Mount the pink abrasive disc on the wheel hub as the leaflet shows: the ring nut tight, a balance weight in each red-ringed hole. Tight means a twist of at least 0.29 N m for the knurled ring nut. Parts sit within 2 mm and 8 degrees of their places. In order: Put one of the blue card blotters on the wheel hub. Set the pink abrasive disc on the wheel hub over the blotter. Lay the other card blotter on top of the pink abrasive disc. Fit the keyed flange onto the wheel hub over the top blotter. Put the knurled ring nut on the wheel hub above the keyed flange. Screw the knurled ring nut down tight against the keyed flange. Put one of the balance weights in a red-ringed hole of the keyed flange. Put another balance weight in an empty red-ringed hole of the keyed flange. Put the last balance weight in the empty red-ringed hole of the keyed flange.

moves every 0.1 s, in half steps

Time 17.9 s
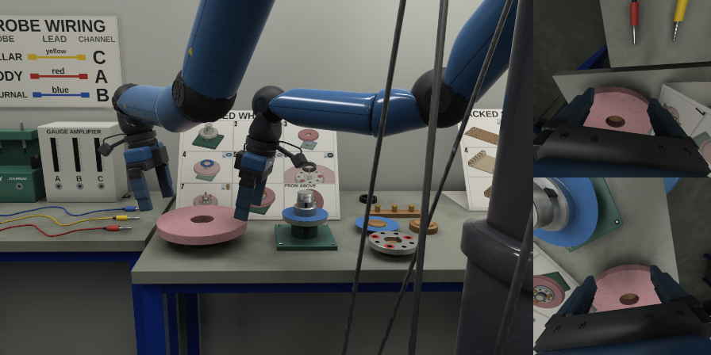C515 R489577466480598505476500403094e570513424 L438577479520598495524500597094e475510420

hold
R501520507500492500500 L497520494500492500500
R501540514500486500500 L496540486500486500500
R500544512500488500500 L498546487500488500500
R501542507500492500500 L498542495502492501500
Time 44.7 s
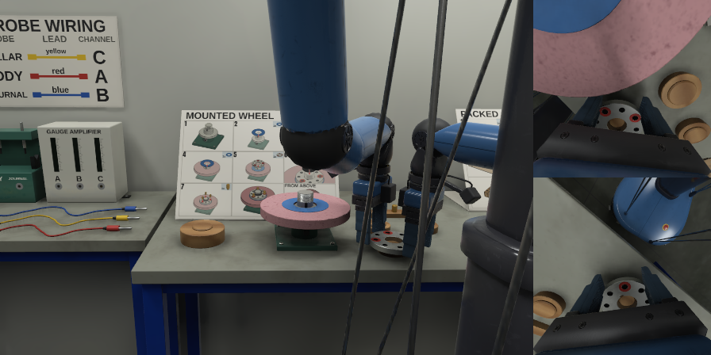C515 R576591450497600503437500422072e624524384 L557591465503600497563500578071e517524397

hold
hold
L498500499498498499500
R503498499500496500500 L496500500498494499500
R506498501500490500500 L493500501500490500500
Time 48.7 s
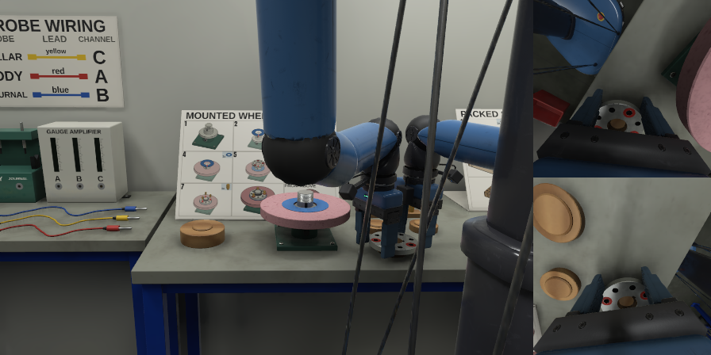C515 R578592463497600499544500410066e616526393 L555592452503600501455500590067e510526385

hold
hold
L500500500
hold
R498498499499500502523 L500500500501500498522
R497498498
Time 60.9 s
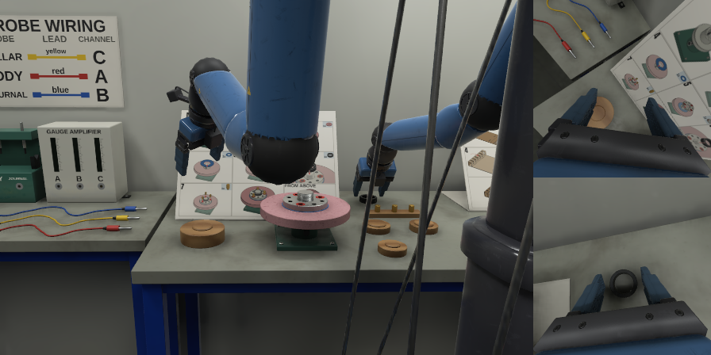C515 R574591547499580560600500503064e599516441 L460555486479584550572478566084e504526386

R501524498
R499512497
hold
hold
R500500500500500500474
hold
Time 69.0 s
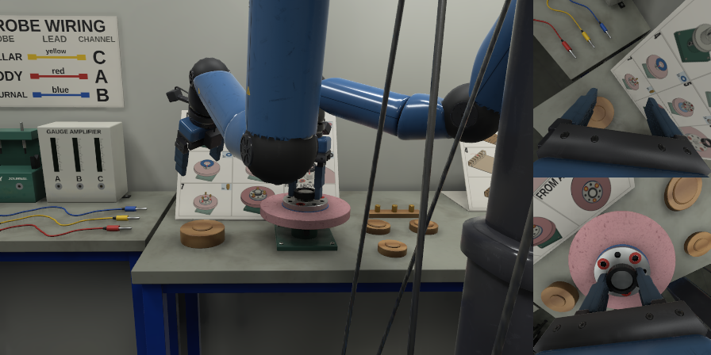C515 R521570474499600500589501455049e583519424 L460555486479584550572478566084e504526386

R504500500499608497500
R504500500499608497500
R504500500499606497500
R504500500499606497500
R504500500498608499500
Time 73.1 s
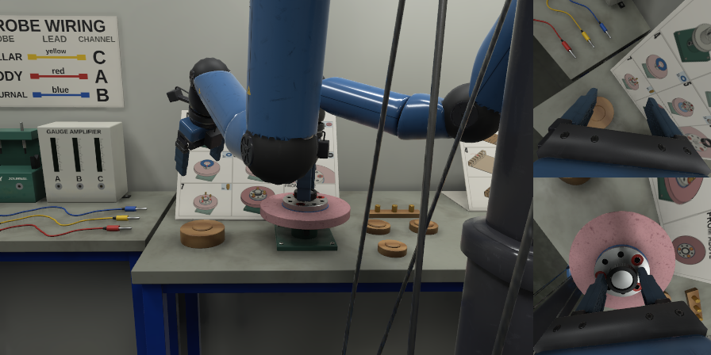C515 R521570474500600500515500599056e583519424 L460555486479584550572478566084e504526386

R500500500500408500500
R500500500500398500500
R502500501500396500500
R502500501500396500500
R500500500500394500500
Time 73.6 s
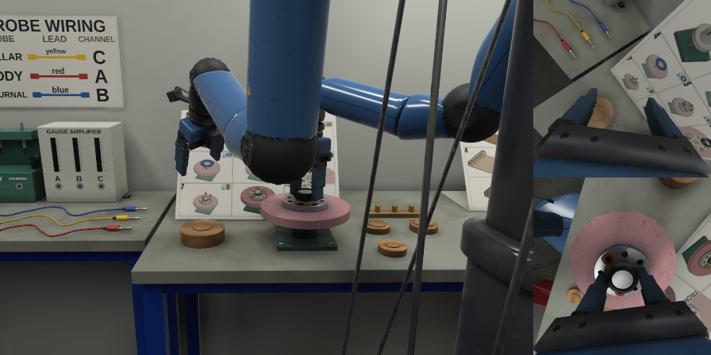C515 R521570474500600500427500568056e583519424 L460555486479584550572478566084e504526386

R501500498500394500500
R501498498500396500500
R500498500500396500500
R500500500500396500500
R500500500500394500500
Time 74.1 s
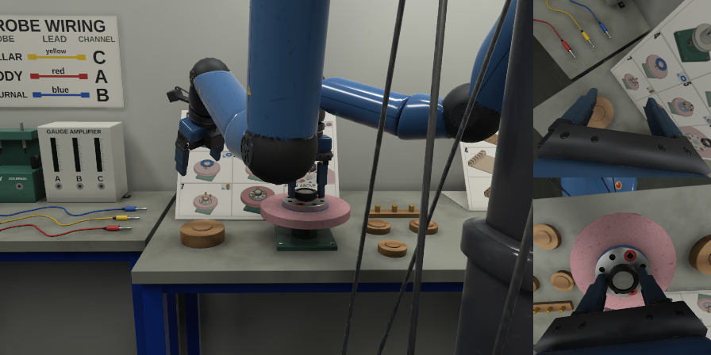C515 R521570474500600500401500486056e583519424 L460555486479584550572478566084e504526386

R500500500500394500500
R500500500500396500500
R500500500500396500500
R500498500500396500500
R500498500500396500500
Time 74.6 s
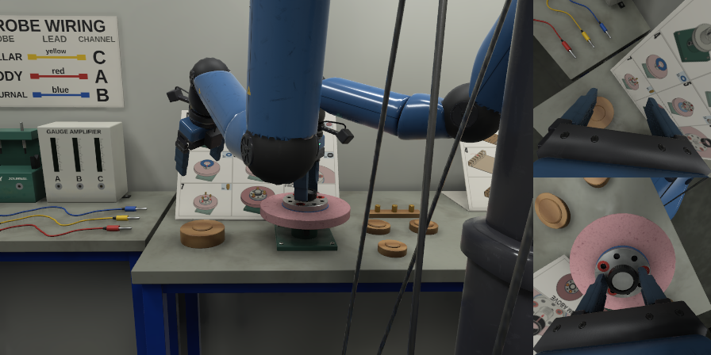C515 R521570474500600500467500406056e583519424 L460555486479584550572478566084e504526386

R500500500500394500500
R501500498500394500500
R501500498500396500500
R500500500500396500500
R500500500500394500500
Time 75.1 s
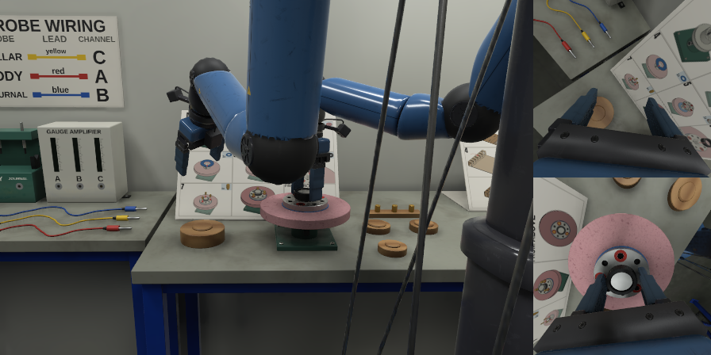C515 R521570474500600500562500421056e583518424 L460555486479584550572478566084e504526386

R500498500499394502500
R500498500499396502500
R500500500502396501500
R500500500502394501500
R501500498500396500500
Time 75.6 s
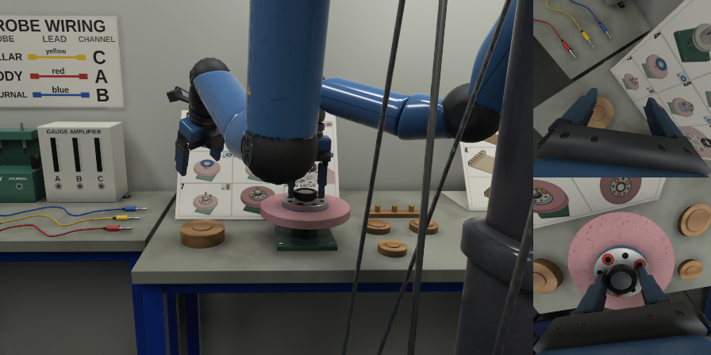C515 R521570474500600500600500500056e583519424 L460555486479584550572478566084e504526386

R500498500500406500500
R500498500500422500500
R500500500500446500500
R500500500500476500500
hold
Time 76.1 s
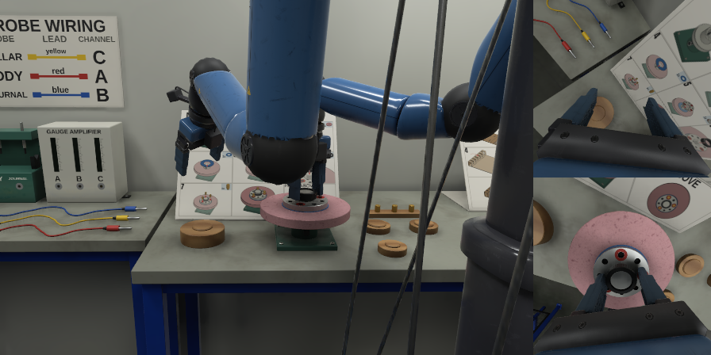C515 R521570474500600500582500557056e583518424 L460555486479584550572478566084e504526386

hold
R501500498500500500482
hold
hold
hold
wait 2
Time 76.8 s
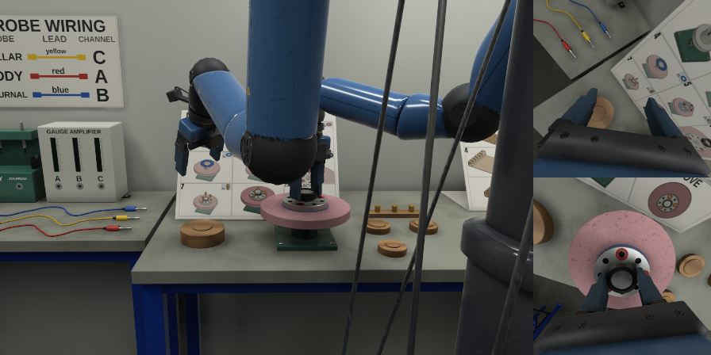C515 R521570474500600500582500557049e583518424 L460555486479584550572478566084e504526386

R502498501500518500500
R502498501500548500500
R502498501500574500500
R502498501500594500500
R502500501500604500500
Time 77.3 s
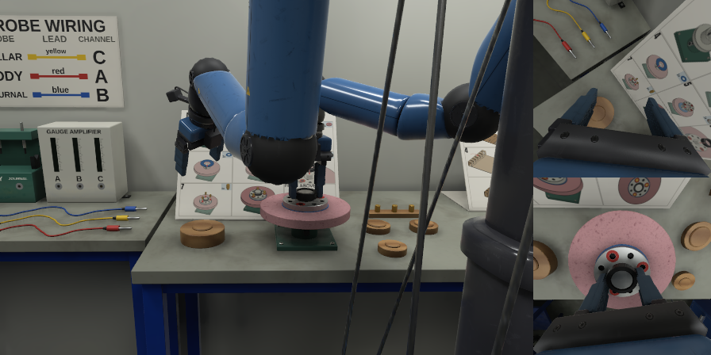C515 R521570474500600500599500510049e583519424 L460555486479584550572478566084e504526386

R503500502501606498500
R503500502501606498500
R503500502498606499500
R503498502498608499500
R504498500499608497500
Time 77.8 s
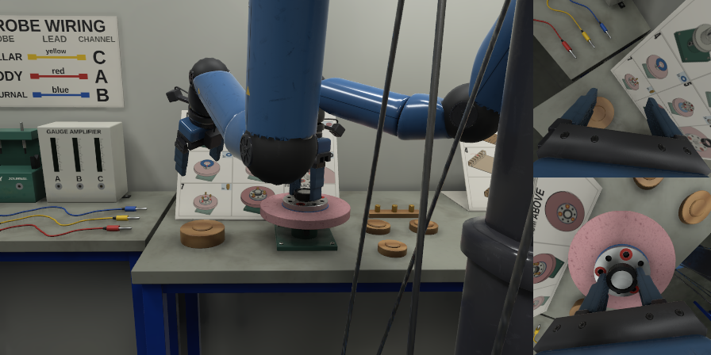C515 R521570474499600500563501422049e583519424 L460555486479584550572478566084e504526386

R504498500499606497500
R506498501499606497500
R507498499499608497500
R505498498497608498500
R505498498497606498500
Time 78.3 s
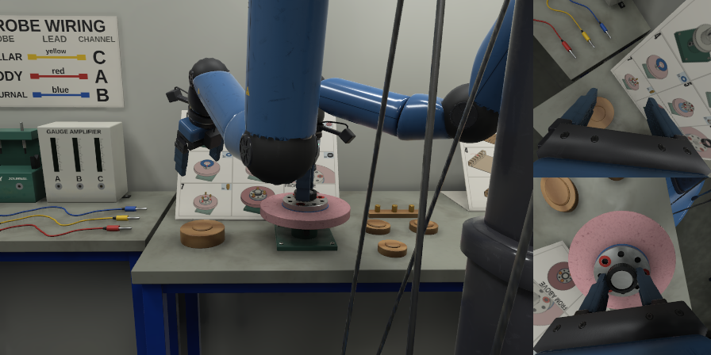C515 R521570474499600501468501405049e583519424 L460555486479584550572478566084e504526386

R505498498497606498500
R505498498498606499500
R506498497498606499500
R505498496497608501500
R505498496497608501500
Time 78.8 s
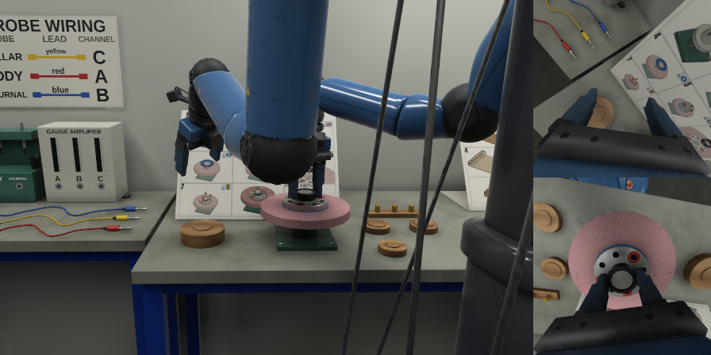C515 R521571474500600501403500475049e583518424 L460555486479584550572478566084e504526386

R505498496497606501500
R504498498497606501500
R502498497497606501500
R502498497500606500500
R502498497500606500500
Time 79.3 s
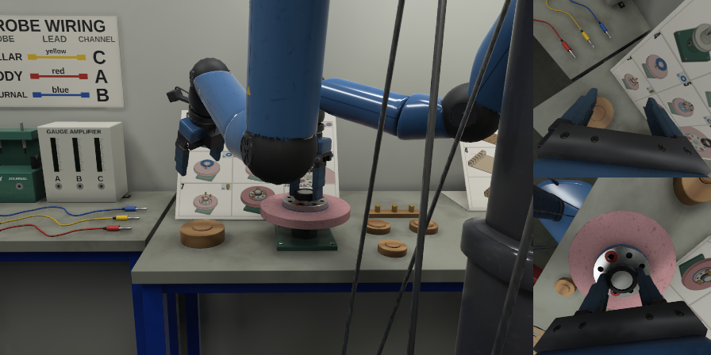C515 R521571474500600500426500567049e583518424 L460555486479584550572478566084e504526386

R502498497500608500500
R501498498500608500500
R501498498500606500500
R501498498500596500500
R501498498498578499500
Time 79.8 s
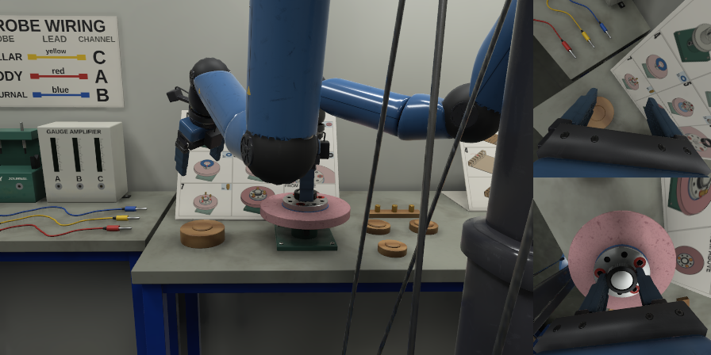C515 R521571474500600500514500599049e583519424 L460555486479584550572478566084e504526386

R500498500498552499500
R500498500500524500500
hold
hold
R500498500500500500510
R500498500500500500507
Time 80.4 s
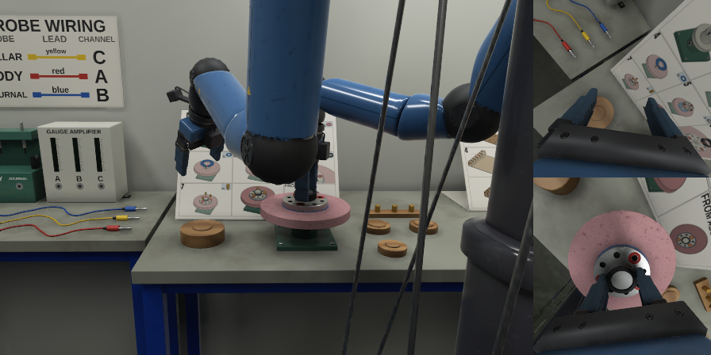C515 R521571474500600500538500593049e583519424 L460555486479584550572478566084e504526386

hold
hold
R501500498500494500500
R501500498500468500500
R500500500500440500500
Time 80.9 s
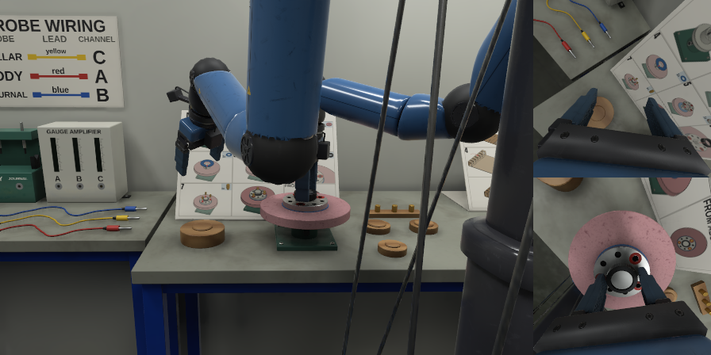C515 R521570474500600500528500596056e583519424 L460555486479584550572478566084e504526386

R500500500500416500500
R500500500500402500500
R500500500500396500500
R500500500500396500500
R500500500500396500500
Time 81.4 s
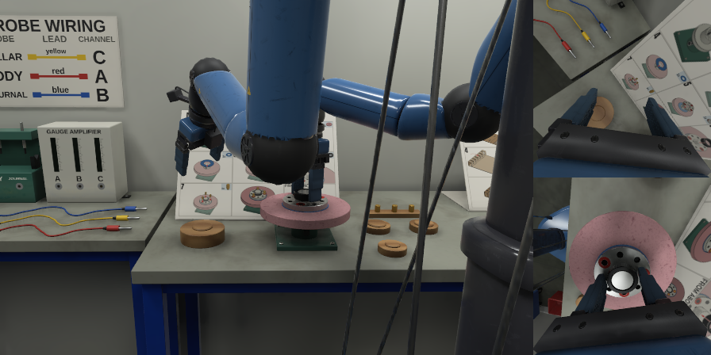C515 R521571474500600500442500582056e583519424 L460555486479584550572478566084e504526386

R500498500500394500500
R500498500499394502500
R501500498499396502500
R501500498500396500500
R500500500500396500500
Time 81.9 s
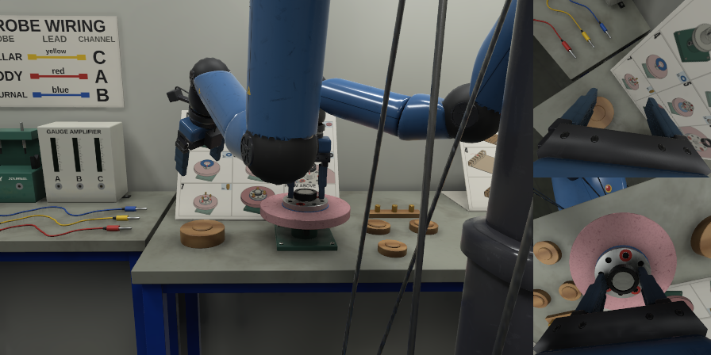C515 R521571474500600500400500496056e583519424 L460555486479584550572478566084e504526386

R500500500500394500500
R500498500500396500500
R500498500502396501500
R500500500502394501500
R501500498500394500500
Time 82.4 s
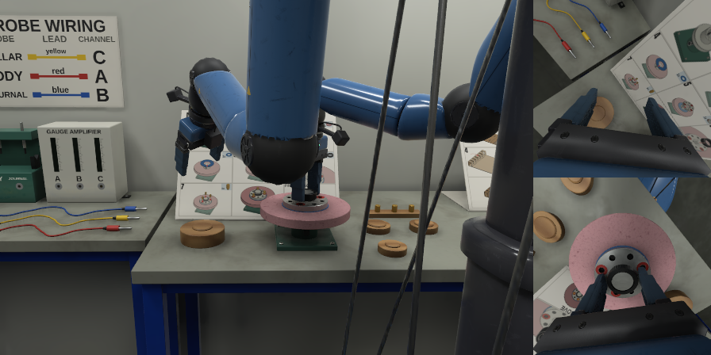C515 R521571474500600500441500419056e583519424 L460555486479584550572478566084e504526386

R500500500500396500500
R500500500500396500500
R500500500500396500500
R500498500500394500500
R500498500500394500500
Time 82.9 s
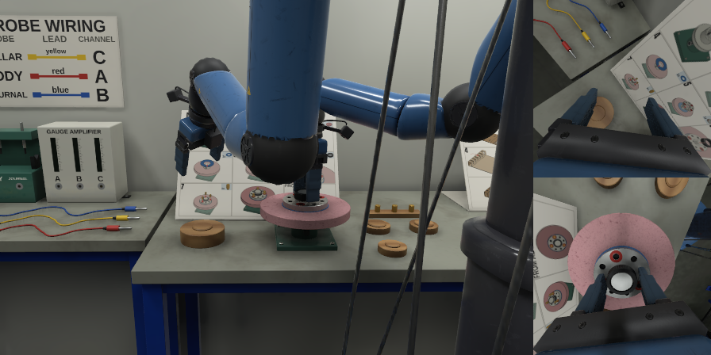C515 R521571474500600500545500411056e583518424 L460555486479584550572478566084e504526386

R500498500502396501500
R501500498501396503500
R501500498500394500500
R500500500500394500500
R500500500500396500500
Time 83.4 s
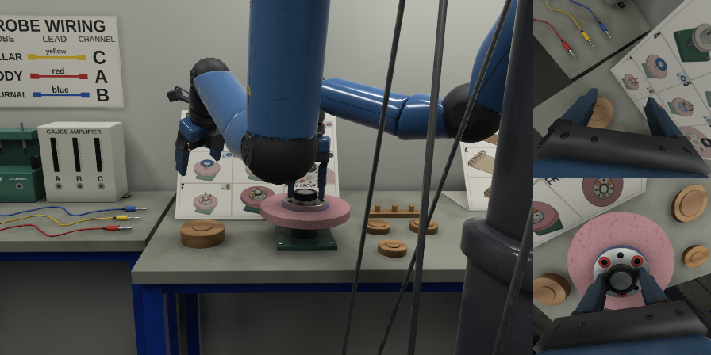C515 R521571474500600500598500480056e583518424 L460555486479584550572478566084e504526386

R500500500500398500500
R500498500500412500500
R500498500499434502500
R500500500499462502500
hold
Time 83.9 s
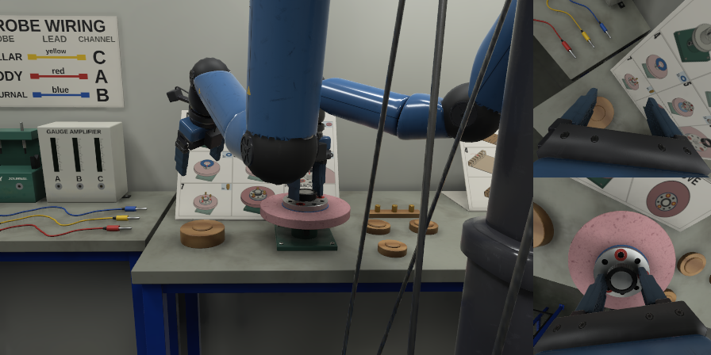C515 R521571474500600499583500556056e583518424 L460555486479584550572478566084e504526386

hold
R500498500500502500482
hold
hold
hold
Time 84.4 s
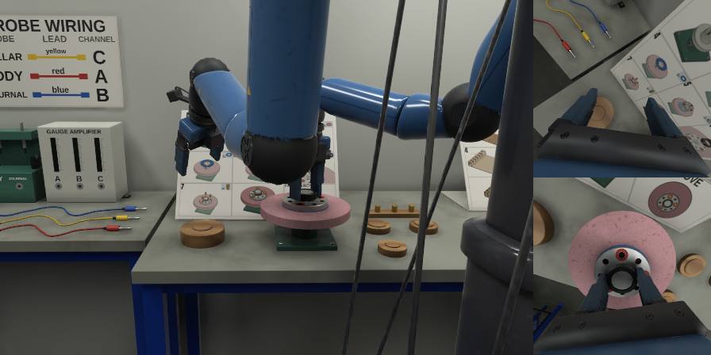C515 R521570474500600499582501557049e583518424 L460555486479584550572478566084e504526386

R502500501
hold
R502500501503504499500
R502500501501530498500
R502500501501562498500
R502500501501586498500
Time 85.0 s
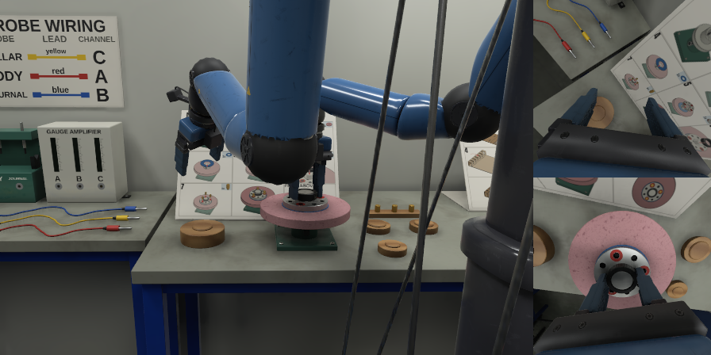C515 R521571474499600500596501528049e583518424 L460555486479584550572478566084e504526386

R502500501501598498500
R502500501501604498500
R503500499499606497500
R504500500499606497500
R504500500499606497500
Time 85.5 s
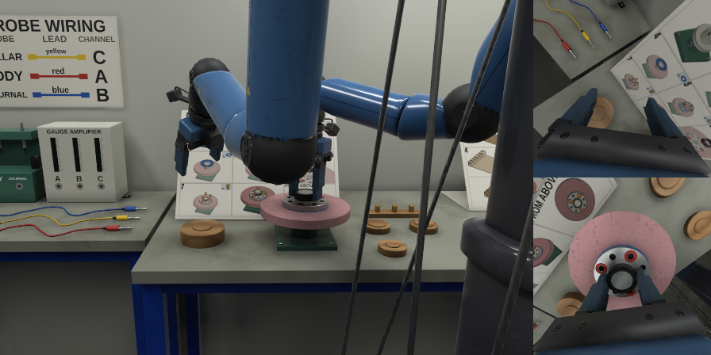C515 R521571474499600500577501436049e584519424 L460555486479584550572478566084e504526386

R504500500499606497500
R504500500499606497500
R504500500497606498500
R504500500497606498500
R504500500497606498500
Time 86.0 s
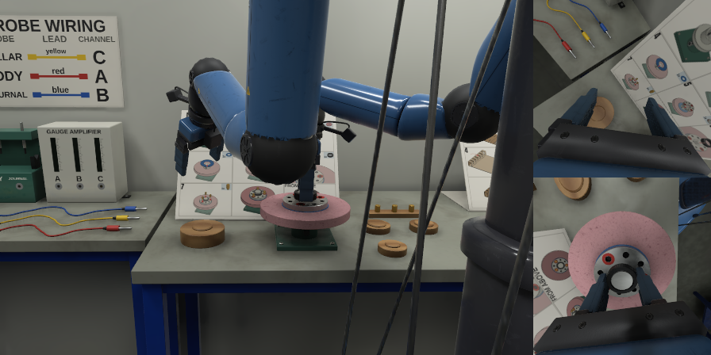C515 R521571474499600501498501400049e584519424 L460555486479584550572478566084e504526386

R505500498497606498500
R504500498497606498500
R504500498497606498500
R504500498497606498500
R504500498498606499500
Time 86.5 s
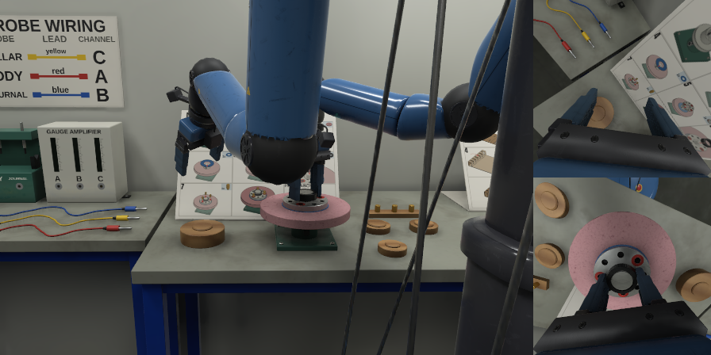C515 R521571474500600501410500456049e583518424 L460555486479584550572478566084e504526386

R504500498497606501500
R504500498497606501500
R504500498497606501500
R504500498497606501500
R504500498500608500500
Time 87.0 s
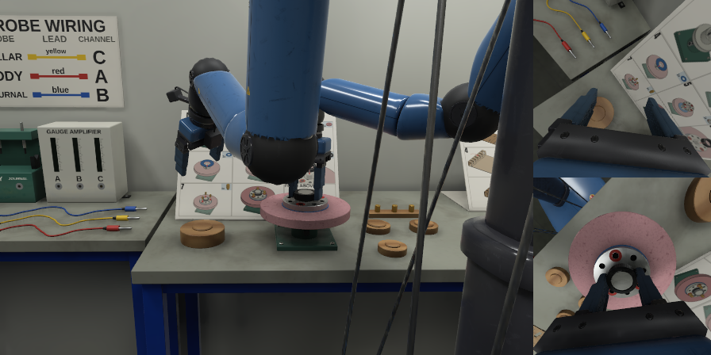C515 R521571474500600500414500552049e583518424 L460555486479584550572478566084e504526386

R504500498500606500500
R503500499500606500500
R501500498500606500500
R501500498500606500500
R503500499500602500500
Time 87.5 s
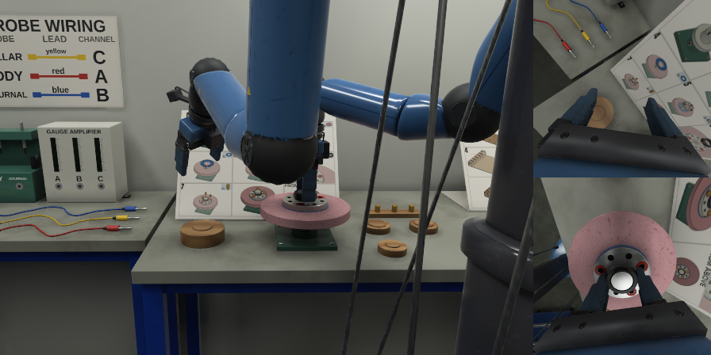C515 R521571474500600500497500600049e583518424 L460555486479584550572478566084e504526386

R503500499500586500500
R503500499500568500500
R503500499498538499500
R503500499498512499500
hold
